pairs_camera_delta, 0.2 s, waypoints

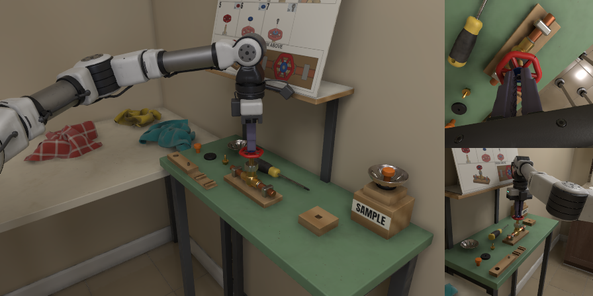R 70 -9 851, 5 91 42, -4 42 -91, 8. Camera 485, -4 -90 -42

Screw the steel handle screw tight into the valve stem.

position x=+0 y=+0 z=+0 grip=+15
